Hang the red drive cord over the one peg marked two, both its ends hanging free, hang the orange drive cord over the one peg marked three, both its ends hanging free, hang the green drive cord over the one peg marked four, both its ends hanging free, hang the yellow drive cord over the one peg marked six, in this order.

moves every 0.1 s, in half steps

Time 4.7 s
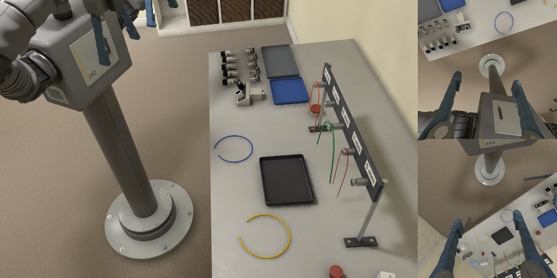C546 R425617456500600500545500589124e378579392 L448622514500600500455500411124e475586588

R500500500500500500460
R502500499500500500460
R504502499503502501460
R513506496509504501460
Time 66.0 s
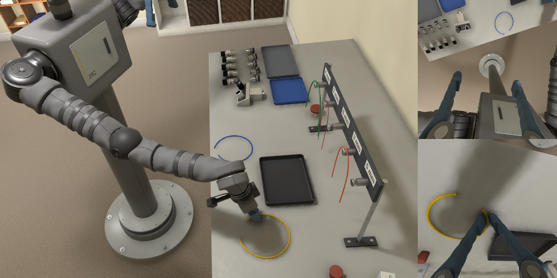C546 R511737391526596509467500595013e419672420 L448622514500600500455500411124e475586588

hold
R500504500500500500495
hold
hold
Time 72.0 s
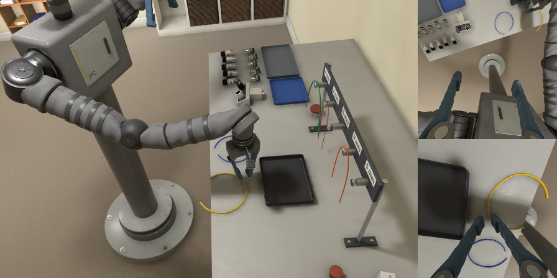C546 R505729426500600500406500467016e423674431 L448622514500600500455500411124e475586588

hold
hold
hold
R501506496500502500500
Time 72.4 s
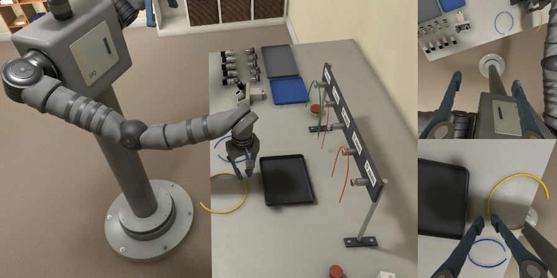C546 R505729426500600500406500467016e422675430 L448622514500600500455500411124e475586588

R501514489500506500500
R501526483500510500500
R499536477500514500500
R500540481500512500500
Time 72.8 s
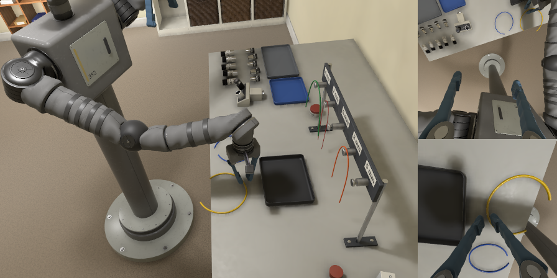C546 R505733423500600500404500472016e422674430 L448622514500600500455500411124e475586588

R500538487
R500530494
R499522496
hold
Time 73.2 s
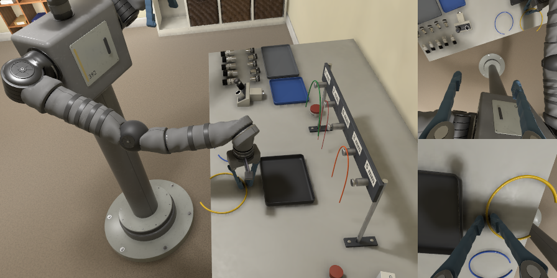C546 R505737422500600500403500474016e422675430 L448622514500600500455500411124e475586588

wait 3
R500504500500500500492
R500504500500500500492
R500504500500500500492
hold
hold
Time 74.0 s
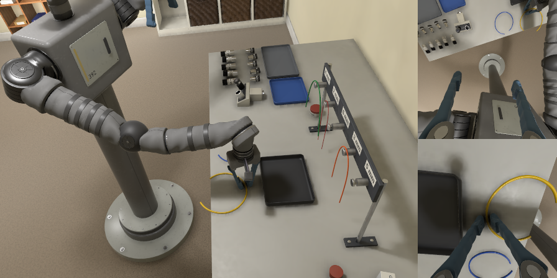C546 R505738422500600500403500474009e422675430 L448622514500600500455500411124e475586588

R500504500500500500491
hold
hold
R500502500
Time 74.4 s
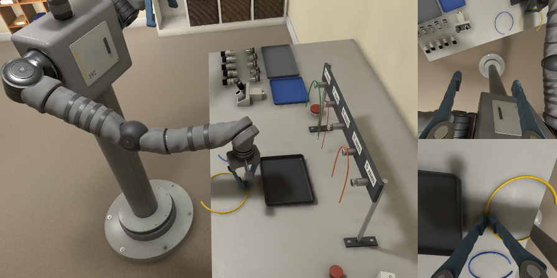C546 R505738422500600500403500474003e422675430 L448622514500600500455500411124e475586588

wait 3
R500500500499500498500
R500496500500500494500
R502488499500500485500
R502478499501500477500
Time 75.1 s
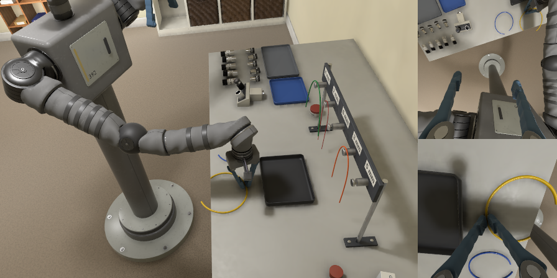C546 R505737422503600500403503474003e420677429 L448622514500600500455500411124e475586588

R504466501500500462500
R504452499501500449500
R502440499501500439500
R502430499501500430500
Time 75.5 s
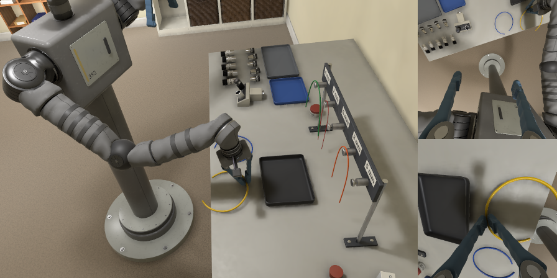C546 R506731422526597499407525474003e408690423 L448622514500600500455500411124e475586588

R503424501502500426500
R503420501500498422500
R503418503500498420500e380572479
R503416501500496420500e383566489
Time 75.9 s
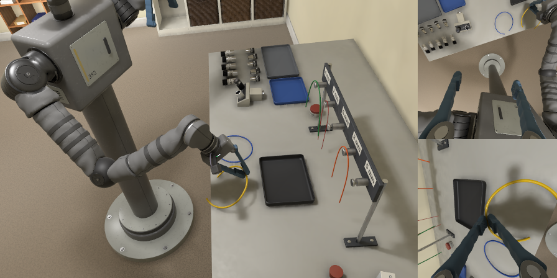C546 R506720422561579500423559474003e391702417 L448622514500600500455500411124e475586588

R505414503497496419500
R506412500493496420500
R513406500490496421500
R520398504486494423500
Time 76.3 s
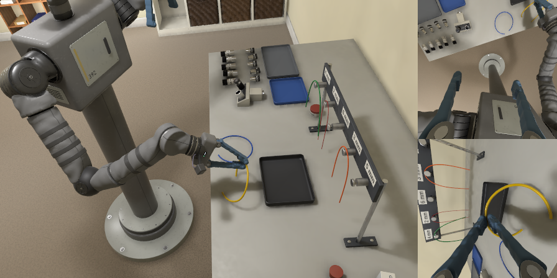C546 R507707422587549500453584471003e375711417 L448622514500600500455500411124e475586588

R536394507483494428500e466520517
R552392513479494433500e500510521
R575396518476494445500e540498525
R595406522473496456500e571482524
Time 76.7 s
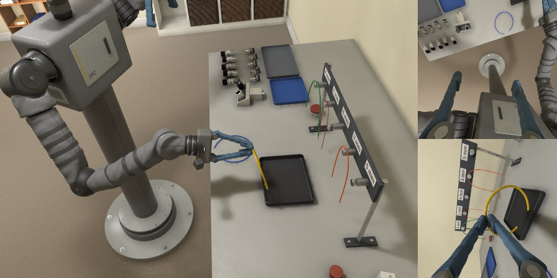C546 R514691424599516500486591462003e373713419 L448622514500600500455500411124e475586588

R614420527473496469500e598468523
R625434531471498480500e612454523
R634448533471498488500
R637458534470500493500
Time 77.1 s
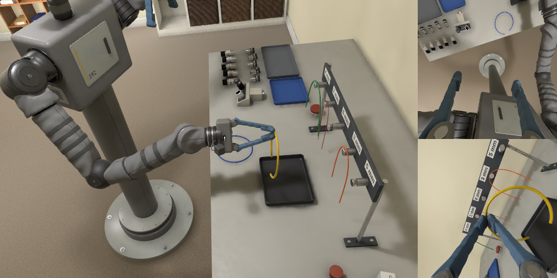C546 R532679428600501501499586448003e388707422 L448622514500600500455500411124e475586588

R627466531472500496500
R616472528475500500500
R593478523479500500500
R573484517485502500500
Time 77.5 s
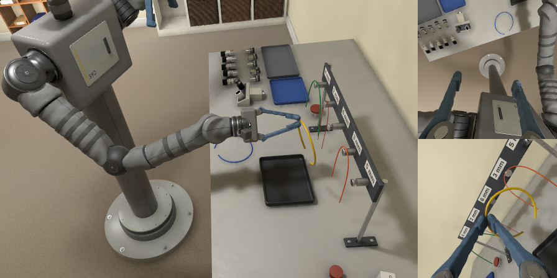C546 R549675432600499501501578438003e405696426 L448622514500600500455500411124e475586588

R547490510490502501500
R527494506
R513498502
hold
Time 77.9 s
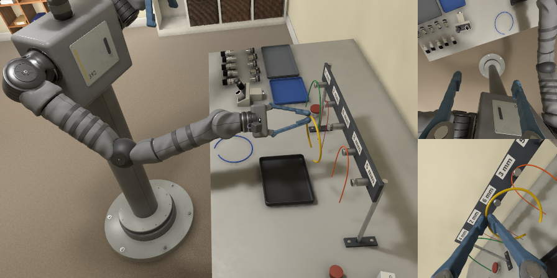C546 R556673434600500500500575434003e410691428 L448622514500600500455500411124e475586588

hold
hold
hold
hold
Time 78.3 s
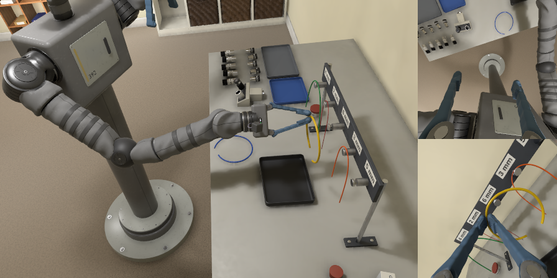C546 R557673434600500500500575434003e410691428 L448622514500600500455500411124e475586588

hold
hold
R504500499
R508502499
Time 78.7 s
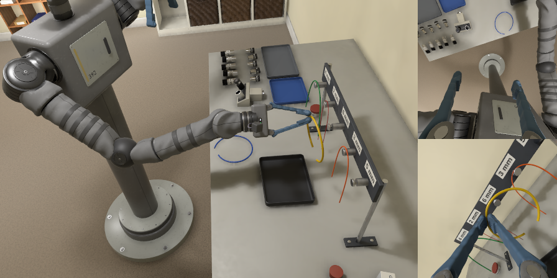C546 R557673434600500500500575434003e410691428 L448622514500600500455500411124e475586588

R521504500
R532508502
R544508501
R552510500
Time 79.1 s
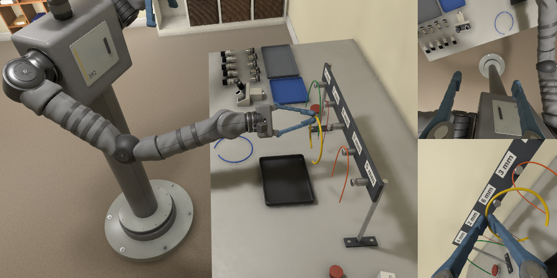C546 R561674434600500500500575434003e413688430 L448622514500600500455500411124e475586588

R552510500
R546514500
R532518500
R519520500
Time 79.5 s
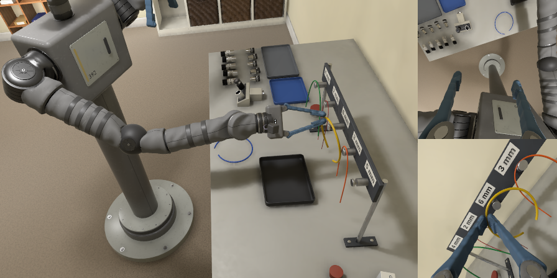C546 R568676434600500500501575434003e420680433 L448622514500600500455500411124e475586588

R511516501
R504514499
hold
hold
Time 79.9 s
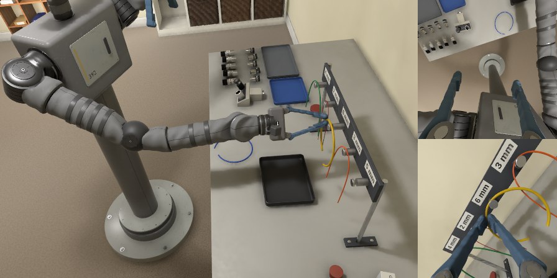C546 R570678434600500500500575434003e421679434 L448622514500600500455500411124e475586588

hold
hold
hold
hold
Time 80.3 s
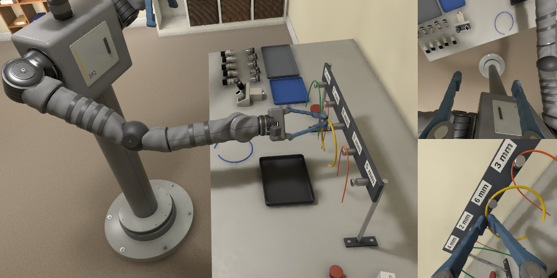C546 R570678434600500500500575434003e421679434 L448622514500600500455500411124e475586588

hold
hold
hold
hold
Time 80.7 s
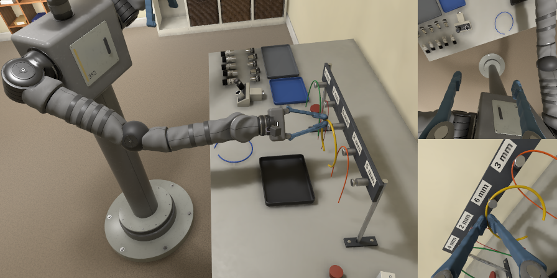C546 R570679434600500500500575434003e421679434 L448622514500600500455500411124e475586588

hold
hold
R501498502500500500517
hold
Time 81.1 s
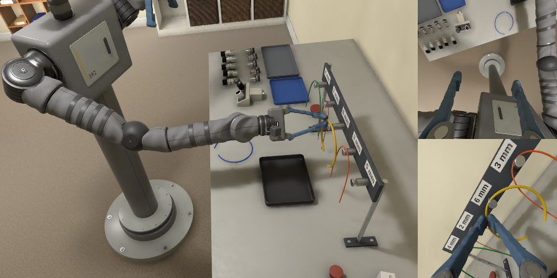C546 R570679434600500500500575434003e421679434 L448622514500600500455500411124e475586588

hold
R501498502
hold
hold
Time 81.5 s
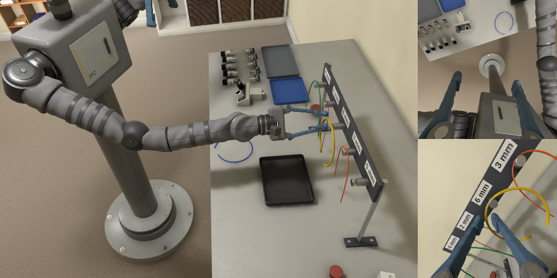C546 R570678434600500500500575434020e421679434 L448622514500600500455500411124e475586588

hold
hold
hold
hold
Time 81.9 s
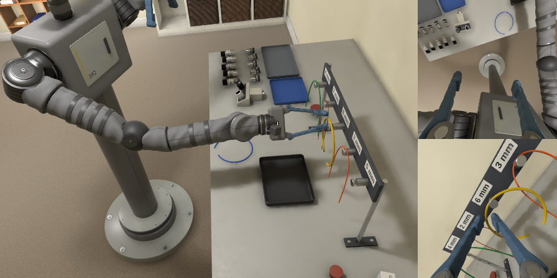C546 R570678434600500500500575434020e421679435 L448622514500600500455500411124e475586588

hold
hold
hold
hold
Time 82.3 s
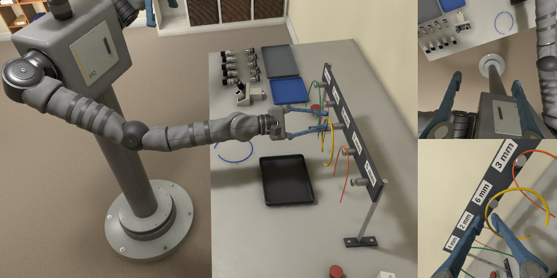C546 R570678434600500500500575434020e421679435 L448622514500600500455500411124e475586588

hold
hold
hold
hold
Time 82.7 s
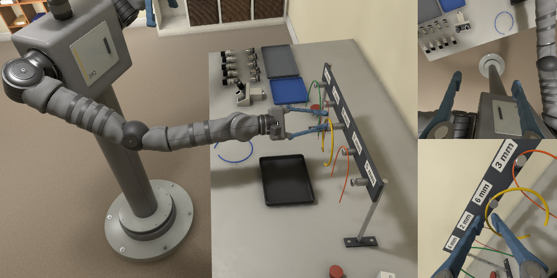C546 R570678434600500500500575434020e421679435 L448622514500600500455500411124e475586588

hold
R492500501
R483500499
R470500499
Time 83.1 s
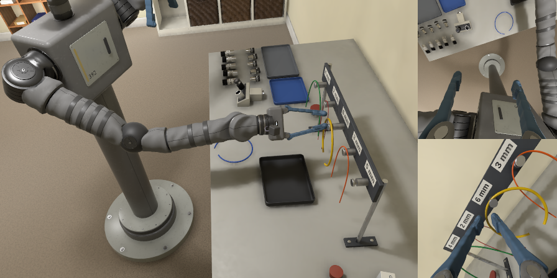C546 R569678435600500500500575434020e420680434 L448622514500600500455500411124e475586588

R458498499
R439500500
R423500502e433574475
R416500500e428574477
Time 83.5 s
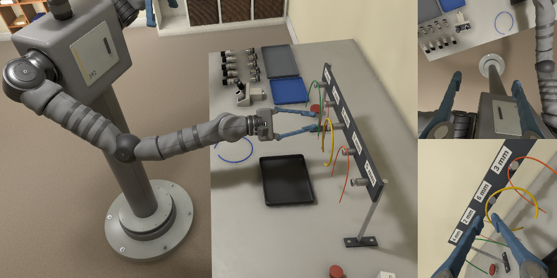C546 R559678434600500500500575434020e413689431 L448622514500600500455500411124e475586588

R418500499e431566480
R435498500e445548484
R454500500e460532487
R473500500e477518493
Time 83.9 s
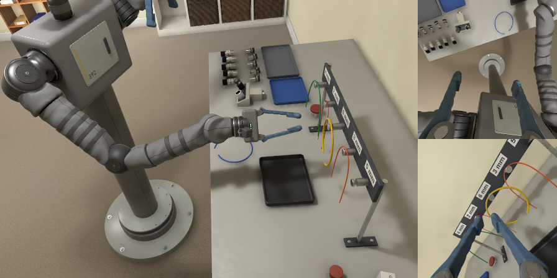C546 R549678434600500500500575434020e404698428 L448622514500600500455500411124e475586588

R487500500e488508495
Re496504499
hold
hold
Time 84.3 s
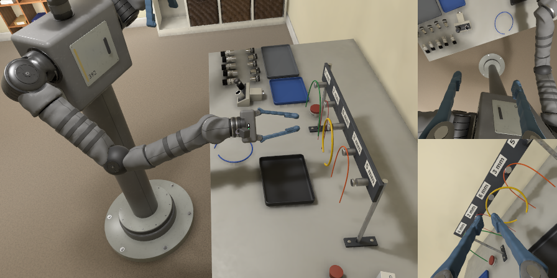C546 R548678434600500500500575433020e402699428 L448622514500600500455500411124e475586588

hold
hold
hold
hold
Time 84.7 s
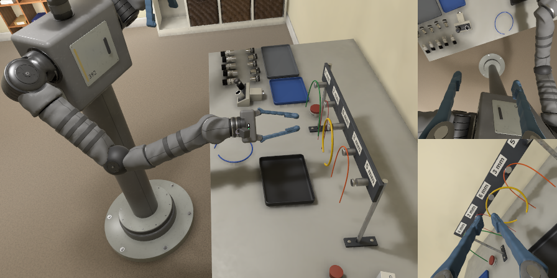C546 R548678434600500500500575434020e402699428 L448622514500600500455500411124e475586588

hold
hold
hold
hold
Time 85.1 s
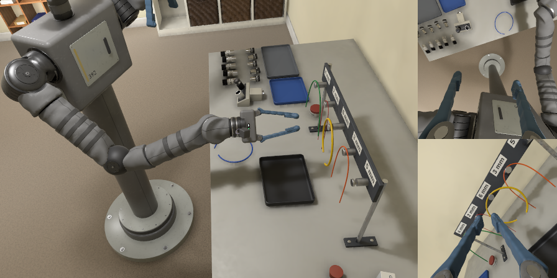C546 R548678434600500500500575434020e402699428 L448622514500600500455500411124e475586588

done
